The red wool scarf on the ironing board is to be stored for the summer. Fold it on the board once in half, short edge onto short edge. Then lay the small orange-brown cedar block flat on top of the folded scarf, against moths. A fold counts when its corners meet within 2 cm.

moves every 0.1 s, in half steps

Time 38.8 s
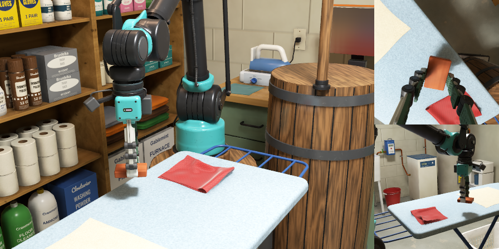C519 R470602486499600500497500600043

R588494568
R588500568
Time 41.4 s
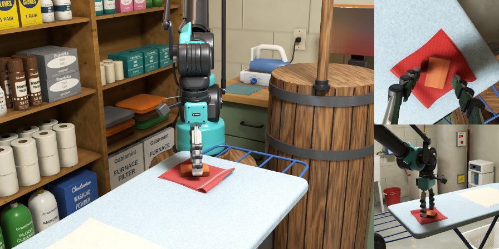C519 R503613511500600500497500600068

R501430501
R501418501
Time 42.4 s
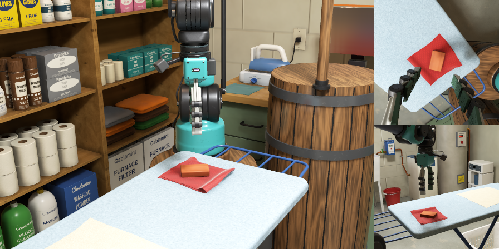C519 R503588511500600500497500600068

hold
hold
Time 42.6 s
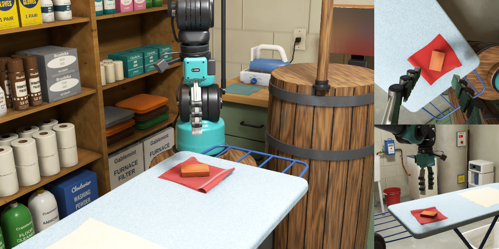C519 R503588511500600500497500600068

hold
hold
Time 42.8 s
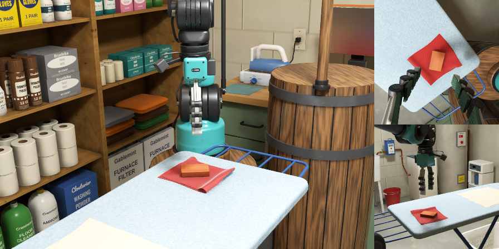C519 R503588511500600500497500600068

hold
hold
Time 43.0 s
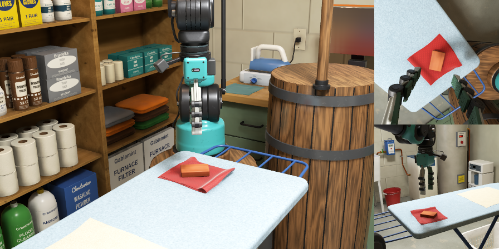C519 R503588511500600500497500600068

done
